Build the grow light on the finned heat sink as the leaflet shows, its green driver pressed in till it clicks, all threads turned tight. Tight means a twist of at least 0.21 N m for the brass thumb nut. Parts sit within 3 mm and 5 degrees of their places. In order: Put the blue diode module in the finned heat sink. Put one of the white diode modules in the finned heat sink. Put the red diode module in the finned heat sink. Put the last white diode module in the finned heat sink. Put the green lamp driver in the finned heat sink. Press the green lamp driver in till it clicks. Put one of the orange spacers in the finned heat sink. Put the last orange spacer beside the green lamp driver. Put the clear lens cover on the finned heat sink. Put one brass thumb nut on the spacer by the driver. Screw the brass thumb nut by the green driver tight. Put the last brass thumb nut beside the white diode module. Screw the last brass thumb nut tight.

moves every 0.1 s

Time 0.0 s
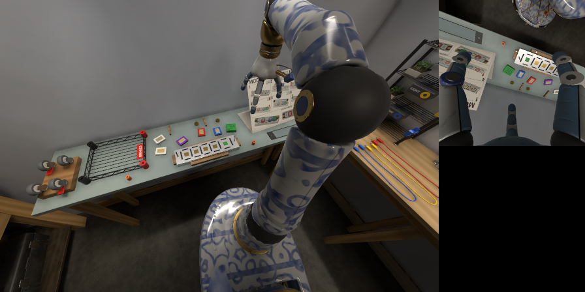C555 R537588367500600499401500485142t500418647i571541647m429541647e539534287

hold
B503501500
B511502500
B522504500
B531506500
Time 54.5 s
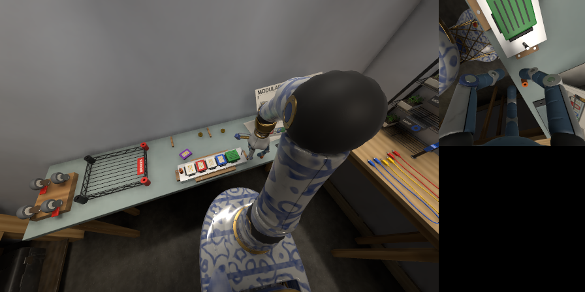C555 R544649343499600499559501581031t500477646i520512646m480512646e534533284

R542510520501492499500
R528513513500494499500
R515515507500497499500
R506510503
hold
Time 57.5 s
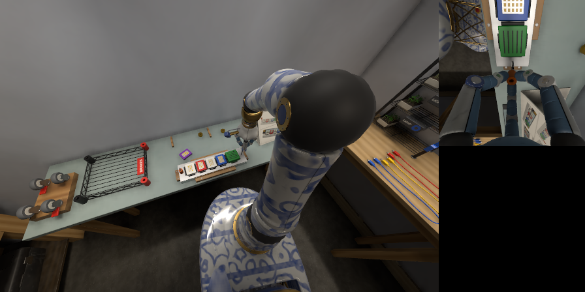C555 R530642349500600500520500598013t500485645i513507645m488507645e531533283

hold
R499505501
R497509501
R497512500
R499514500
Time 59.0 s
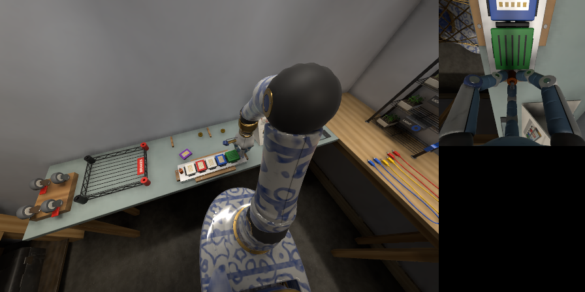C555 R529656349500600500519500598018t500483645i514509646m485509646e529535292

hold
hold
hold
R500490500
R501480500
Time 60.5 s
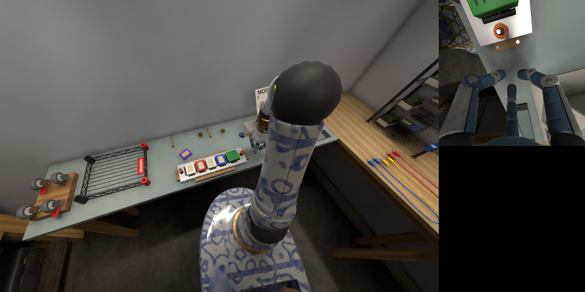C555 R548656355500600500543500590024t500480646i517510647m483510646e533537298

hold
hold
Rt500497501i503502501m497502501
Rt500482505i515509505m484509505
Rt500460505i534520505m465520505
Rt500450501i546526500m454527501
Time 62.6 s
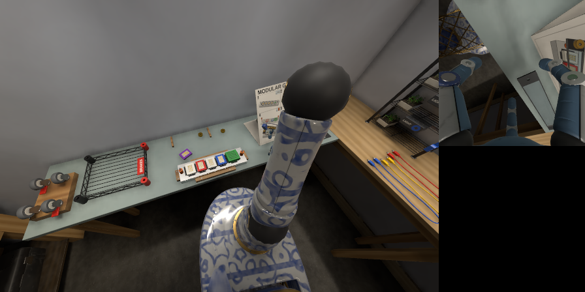C555 R575651356497600497567505574104t500436647i551529647m450529647e541540303

R554506514498518501500t500508500i490494500m510494500
R552507518499517501500t500508500i490495500m509494500
R550507523499517502500t500508500i496498500m504498500
R548506526499517502500t500509500i496498500m504498500
R545507527499516501500t500509500
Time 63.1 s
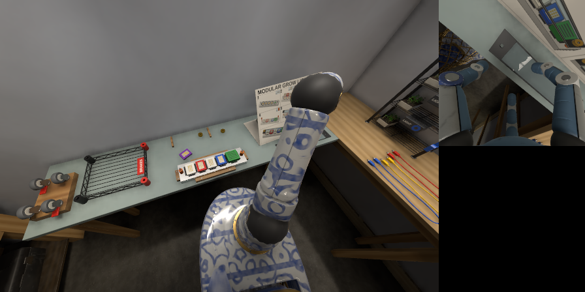C555 R602654366491599495587510548080t500448647i540523647m460523647e555554320

R539508524500515501500t500499500
R528509518501511501500t500502499i494496499m506496499
R517510511501506500500t500503500i499500500m501500500
R507506505501503500500t500503500i498499500m502499500
R502502502t500506499i495497499m505497499
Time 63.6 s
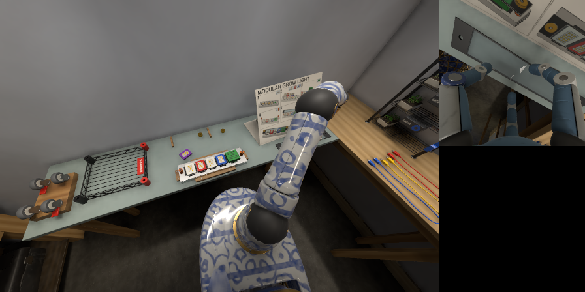C555 R615658374488599496594512533070t500454647i536521647m464521647e566567327

Rt500502500i502501500m498501500
hold
R499501501
R498506501
R498512502
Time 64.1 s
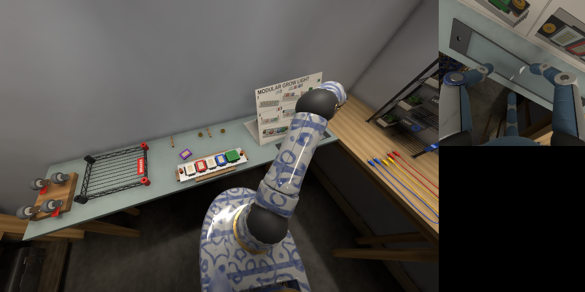C555 R615658375489599497594512533071t500456647i537522646m463522647e566567327

R498514502
R499512501
R499509500
R500508500
R500506500
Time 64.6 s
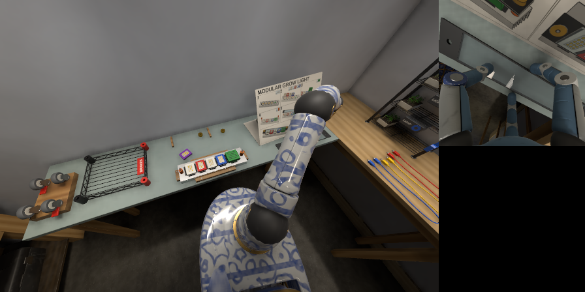C555 R614665375488599496594512533071t500456647i538522646m462522646e566569329

R500505500t500503497i498499497m502499497
R499506500t500507492i493496491m507496491
R499508499t500510488i491495488m509495488
R499507499t500508495i497499499m504498499
R499504499t500502503i495499503m505498503
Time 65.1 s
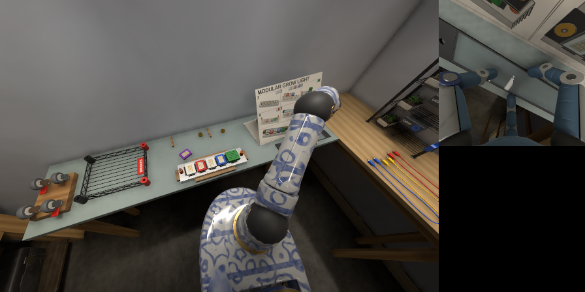C555 R614667375489599497594512533057t500466637i534518638m466518637e566570329

R499503500t500498506i495499504
hold
Rt500499501
hold
R499506500
R499501500499500500500
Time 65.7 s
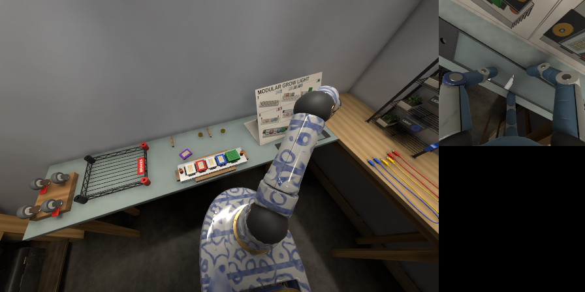C555 R614666376489599497594511533057t500464642i533517641m467517641e566570329

R499497500
R499494500500500498500
R500493500502500497500t500502498i494498498m507498497
R501492500502500496500t500503498i493498497m507498496
R502493500501500496500t500504498i492497496m508497496
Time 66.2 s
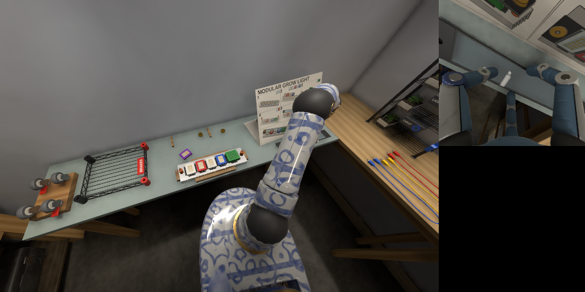C555 R614664375493600498594507533055t500466641i533517642m467516642e564567328

R501494501501500496500i491497496m509497496
R501494500501500497500t500502499
R501495499501500498500i490498497
hold
hold
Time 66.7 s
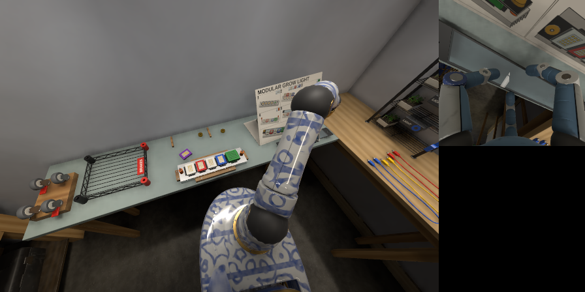C555 R615662375498600499594502533053t500469640i533515641m467515641e561565327

hold
R500489500
R499478500
R497472499
R492472498
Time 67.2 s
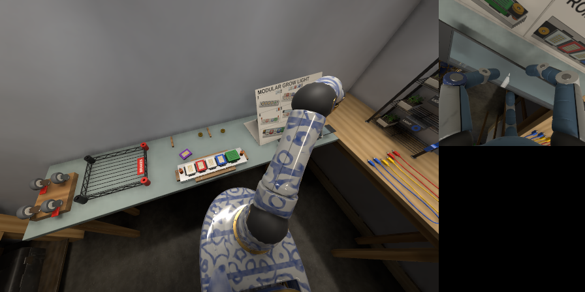C555 R614653375498600499594502533053t500469639i533515641m467515641e560562325

R484475496
R474479492
R462486488
R453493485
R448498484
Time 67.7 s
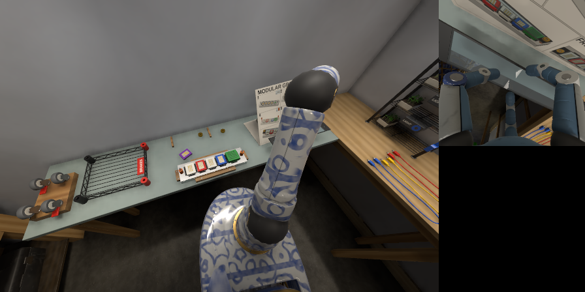C555 R599646370498600500594502533053t500469639i533515641m467515641e549550317

R447499484
R448499484
R448499484
R448499484500500500500
R448500484
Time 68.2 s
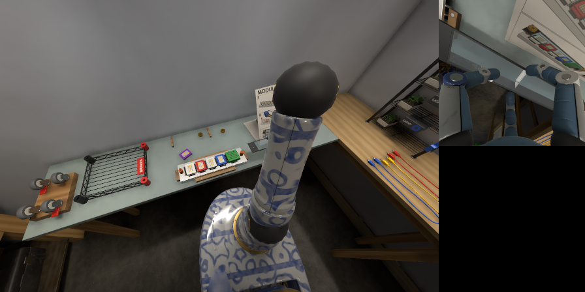C555 R569646361499600500594501533053t500469639i533515641m467515641e536540303

R448499483
R448499484
R448499484
R448500484
R448500484
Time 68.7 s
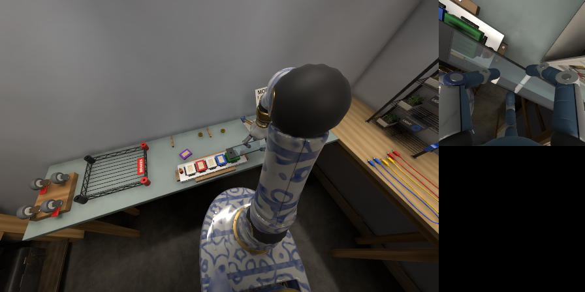C555 R541646352499600500594501533053t500469639i533515641m467515641e530534290

R448499484500500501500
R448499484
R448499484
R448500484
R448500484
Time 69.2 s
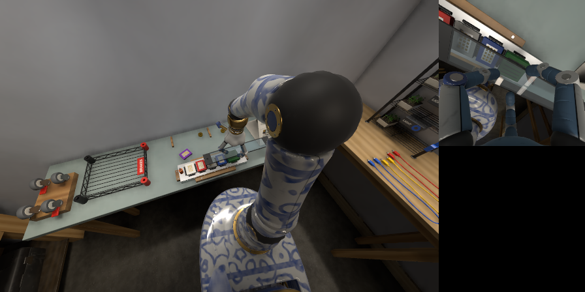C555 R514646343499600500594501533053t500469639i533515641m467515641e528533282

R448499483
R448499483
R451499485
R456500487
R466500490
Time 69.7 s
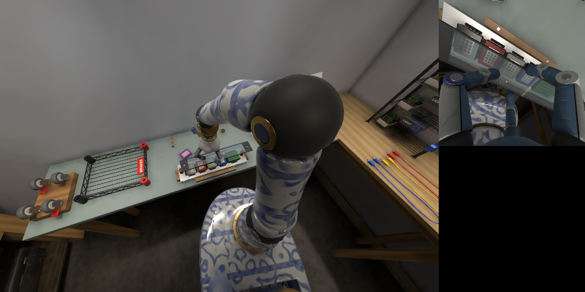C555 R491646336499600500594501533053t500469639i533515641m467515641e523533281

R477500493
R489499496
R497499499500500501500
hold
hold
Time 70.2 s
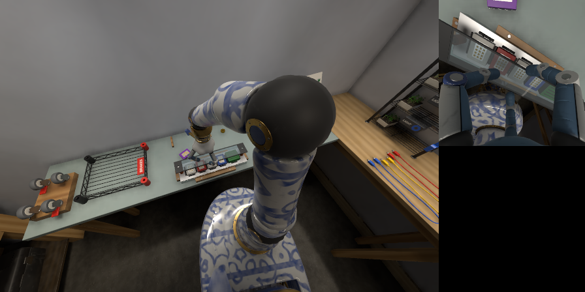C555 R485646334498600500594502533053t500469639i533515641m467515641e521533281

hold
R502504500500500501500
R503509499501500501500
R503511499
R501510499
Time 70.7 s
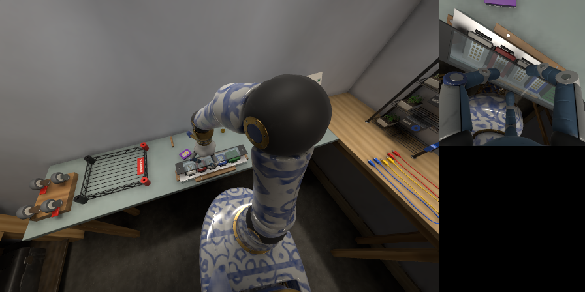C555 R486650334497600501594502533053t500469639i533515641m467515641e520533282

R500511500
R500511500
R501507500
hold
hold
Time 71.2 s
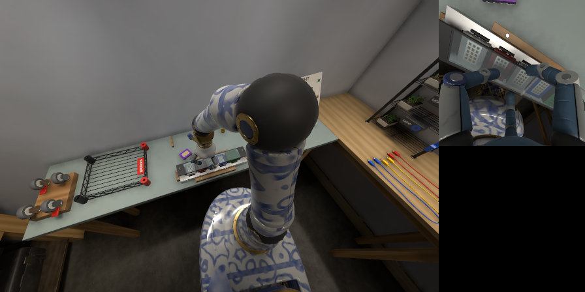C555 R486653334497600500594502533053t500469639i533515641m467515641e518534284

hold
R500499500499500503500t500499501i492499498m508499498
R501498501498499506500t500494503i497502502m502502502
R501496501497499507500t500488506i504506505m495506505
R501496500498500506500t500487506i507507505m493508506
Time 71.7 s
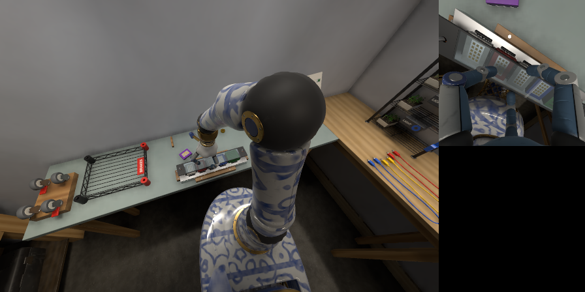C555 R486652334490599497594511534062t500461644i534519644m465519644e520534284

R500497500499501504500i508506504m493507504
R500499500i504503502m496503502
hold
hold
R500491500
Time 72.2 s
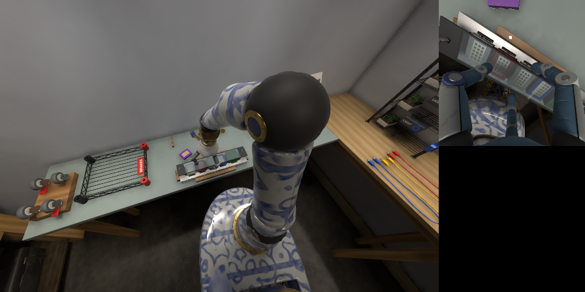C555 R486652334487599497594513533076t500454647i540523647m460523647e521534284

R500482500
R501481500
R501485500
R500492500
R500497500
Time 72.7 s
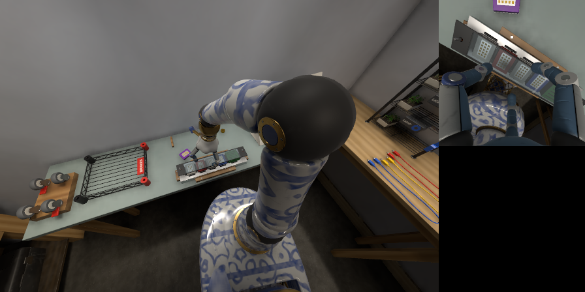C555 R486644334487599497594513533076t500454647i540523647m460523647e524532280

hold
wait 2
Rt500494502i505503501m496503501
Rt500483503i515508502m486508502
Rt500475502i525514501m476514501
Rt500472499i526515499m474515499
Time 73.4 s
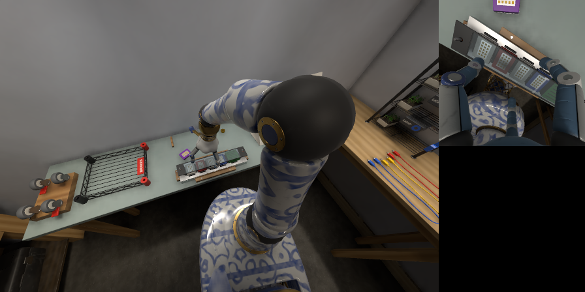C555 R486644334487599497594513533106t500439650i553530649m447530649e524532280

Ri518511497
Rt500488497
Rm497502499
Rt500498499
R501500501500499500500t500505500i498499500m502499499
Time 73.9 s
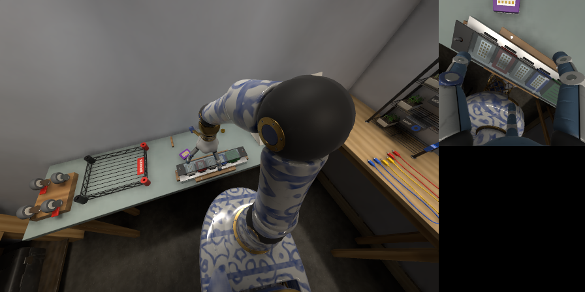C555 R486644334487599497593513533142t500418647i571541647m430541647e524532280

R505501507500495500500t500514500i493496500m507496499
R510502515500492499500t500512500i490494500m509494500
R514503519500490498500t500509500i490494500m510494500
R515504520500489498500t500506500i491494500m510494500
R516504521501488499500t500505500i490494500m510495500
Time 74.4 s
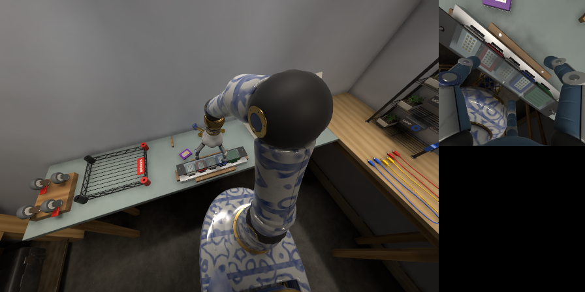C555 R492646342490599495587511548115t500434647i557533647m443532647e522534285

R515503521501488499500t500505500i490494500m510495500
R515503520501489498500t500505500i490495500m510495500
R515503521501489498500t500506500i490495500m510494500
R514503522501489499500t500507500i490494500m510494500
R513504522501488499500t500508500i490494500m510494500
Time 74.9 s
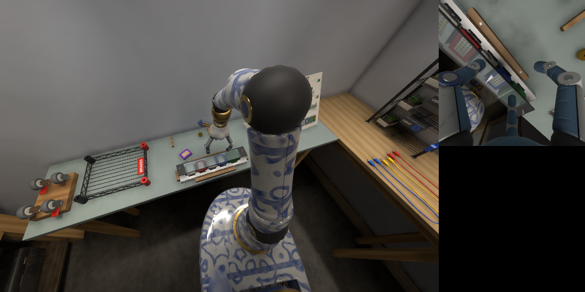C555 R499647353493600494575509565087t500443647i542525647m458525647e521536293

R511504522501488498500t500509500i490494500m510494500
R510503522502488498500t500509500i490494500m510494500
R509503523502489499500t500508500i489494500m511494500e494507515
R508503523501489499500t500510500i490494500m510494500
R505503524501489499500t500512500i495497500m505497500
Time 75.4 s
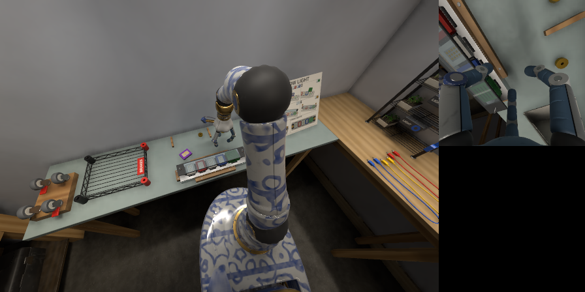C555 R504649366496600495560506580055t500457647i528516647m473516647e519541302

R505504524502488499500t500512500i496498500m504498500
R504504524502488499500t500509500m501499500
R502503525502488499500t500503499i493496498m506496498
R501503525502489499500t500503500i499499500m501499500
R501503525502489499500t500503499i498499499m502499499
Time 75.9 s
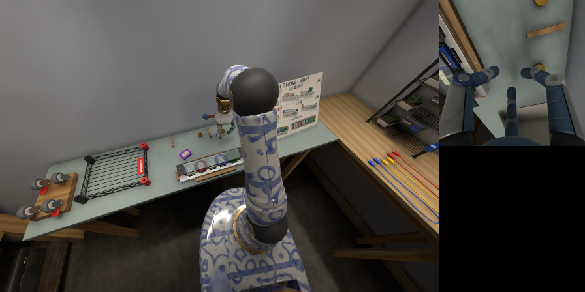C555 R506651379499600497541503591041t500468647i523513646m477513646e517546311

R501504526502489499500t500506498i496497498m504497498
R500504526501488500500t500501500i501501500m499501500
R500506525501488500500t500501501i503501501m498501501
R501509524502489499500
R500513518502492499500i502501501m498501501
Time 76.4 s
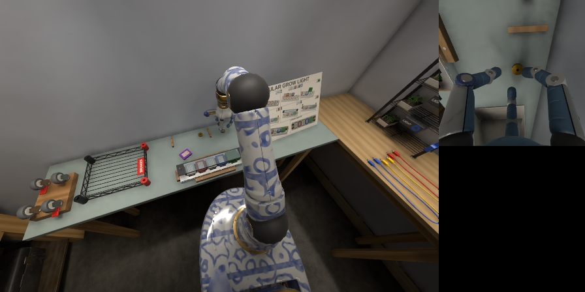C555 R506655392500600499522501598041t500471647i525514647m476514647e517554321

R500515510501495500500
R500510504
hold
hold
hold
R500509501
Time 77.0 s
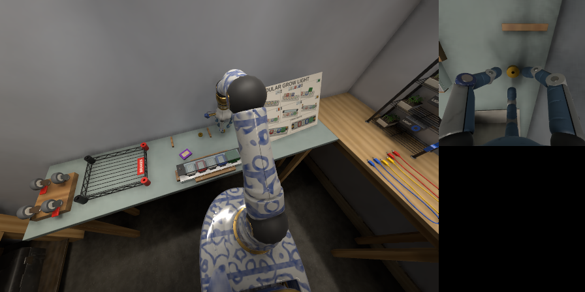C555 R506658394500600499519501598041t500471647i525514647m475514647e517557324

R499517502t500504500i497499500m503498500
R499519502t500506500i495497500m505497500
R500514501501500500500t500506500
R500508500t500506500i495497500m505497500
Rt500505500i495497500m504498500
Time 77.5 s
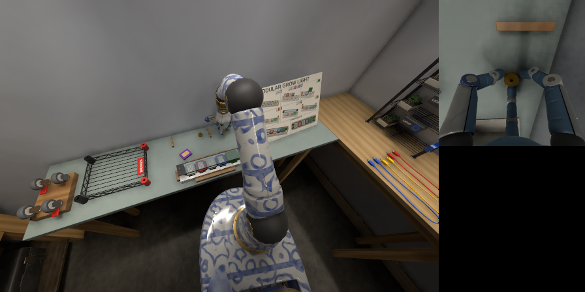C555 R505666395500600500519500598030t500478647i520512647m480511647e516560327

Rt500504498i495497498m505497498
Rt500508496i490494495m511494495
Rt500510495i488493493m513492493
Rt500510496
R501498499t500510496i488494494m513492493
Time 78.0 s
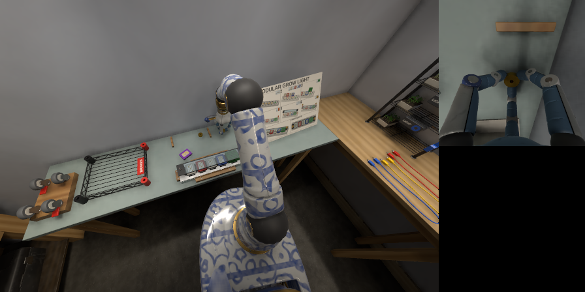C555 R505666395500600500519500598022t500481646i516509645m483510646e516560327

R503490495500498500500
R506481489500495500500t500508497i491496496m510493495
R511477478500489500500
R517478468500485500500
R520480462499482500500t500509496i490495495m511493494
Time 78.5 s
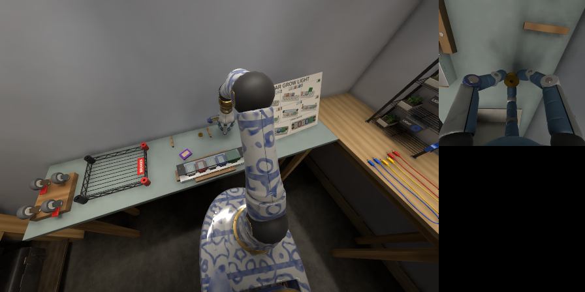C555 R510657386500600501505499600022t500481646i516509645m483510646e520551318

R521482460499480500500t500510495i488494494m513492493
R521483460499480500500t500512495i487493494m514491493
R522482459499480499500i486493493m515491492
R522482459499480499500
R521483460499480500500
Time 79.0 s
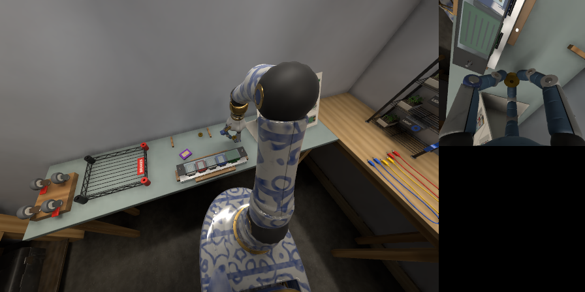C555 R521648365500600501470499595022t500481646i516509645m483510646e529538299

R520484462499481500500
R518487465499483499500
R514494474499487499500
R509500484499492500500
R504502493499496500500
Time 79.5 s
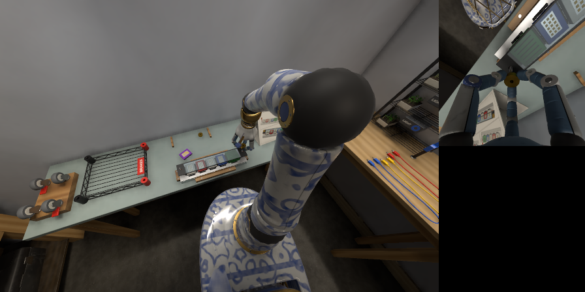C555 R529644350500600501446499584022t500481646i516509645m483510646e533533284

hold
hold
hold
R498504499
R497508498499500500500
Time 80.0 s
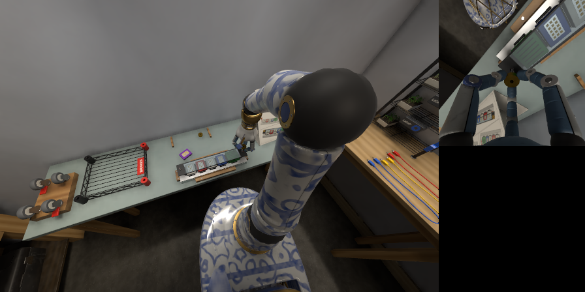C555 R529645349500600500445500583022t500481646i516509645m483510646e533533284

R497510498
R499508499m514490492
R500508499
R500507500500501500500
R500505500500508500500
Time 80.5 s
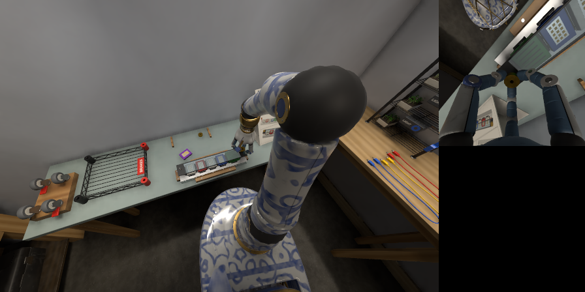C555 R529649348500600500445500584021t500481646i516509645m484509645e532534287

R500505501500518500500
R500504501500534500500
R501503501500547500500
R501501500500553500500t500511494i487492493m511493494
R501500500501555500500
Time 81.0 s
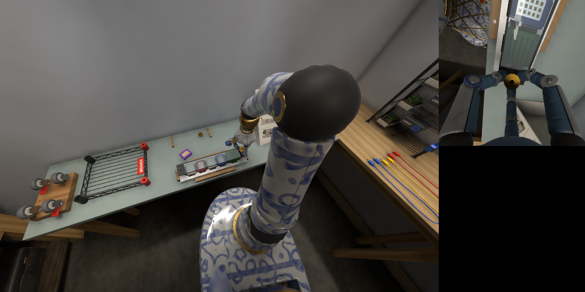C555 R529650348500600500497500600019t500482646i516510645m485507644e531534288

R502500501501555500500
R502499500500555500500
R501499500500555500500
R501500500500555500500t500511495i487491493m510494495
R501500500500554500500
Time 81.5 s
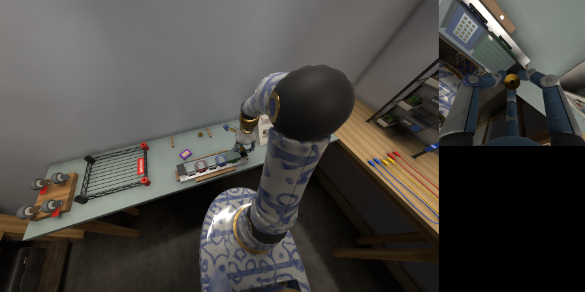C555 R529650349500600500587500549019t500482645i516509645m486508644e530534288

R501499499500554500500
R501499499500555500500
R501500499501555500500
R500500499500555500500
R500499499500555500500
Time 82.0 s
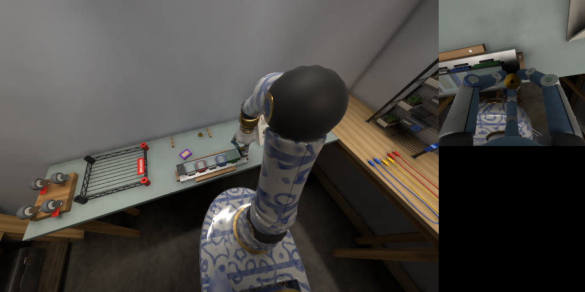C555 R529650349500600500593500463019t500482645i517508645m486508644e528534288

R500499499500555500500
R500500498500552500500
R499500499500538500500
R499499499500522500500
R499499499500510500500
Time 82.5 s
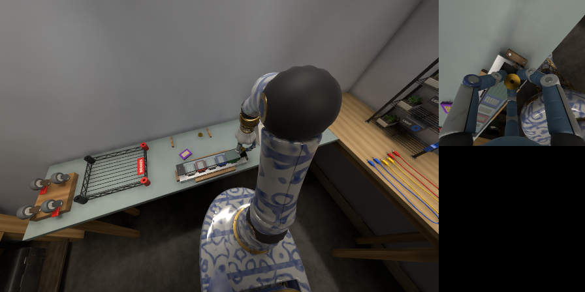C555 R529650349500600500532500405019t500482645i517508645m486508644e527534288

hold
hold
R499500499500492500500
R500500500500484500500t501512495i485492493m508494496
R499500500500476500500
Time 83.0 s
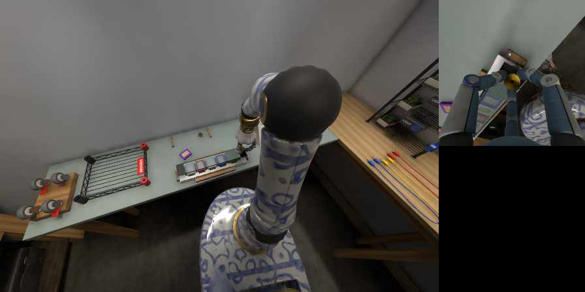C555 R529650349500600500538500408019t500482645i517508645m486508645e527534288

R499499501500468500500
R499499500500461500500
R498500500499457500500
R499500499499454500500t501510495i488491493
R499500499500453500500t501509495i488492493m508494496
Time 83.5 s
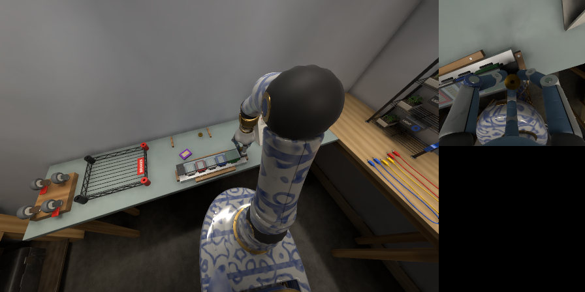C555 R528650350500600500584500446019t500483646i516509646m485508645e528534289

R499499499500452500500
R499499499500452500500t501509495m507495496
R499500499500452500500t501511495i487491492m509494495
R500500498500452500500t501511495i487490492m510494495
R500500498499453500500t501511495
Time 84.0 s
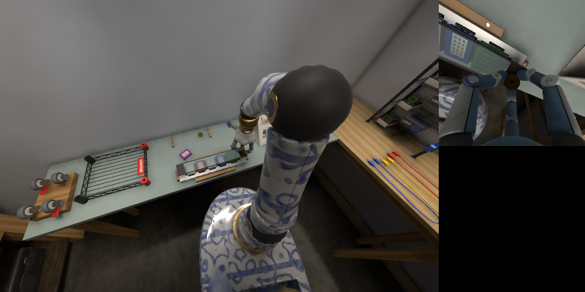C555 R528650349500600500595500530019t500482645i516509645m485508645e530534288

R500499499499455500500t501511495
R501499499500461500500
R501500499500468500500
R501500499500476500500
R500500500500483500500
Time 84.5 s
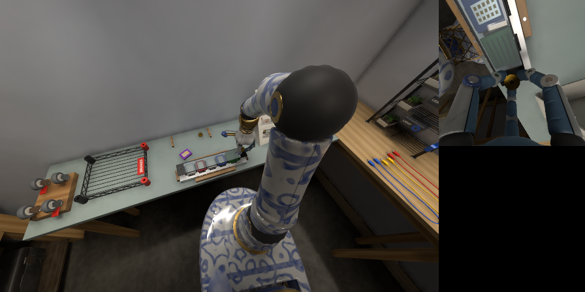C555 R528650349500600500550500587019t500482645i516509645m485508645e531534288

R500499500500492500500
Rt501508497i490493495m504498498
Rt501508497
R501500500500500500500t501508497
Rt501508497m505497498
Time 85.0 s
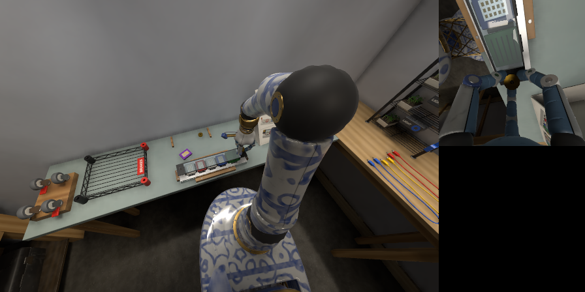C555 R528650349500600500543500590020t500482646i516509645m485508645e531534288

hold
Rt501510495i488492493m508496496
R501500500500500503500t501511494i487491492m510495495
R501500500500500506500t501512494i486490492m511495495
R502499500500500509500t501511495
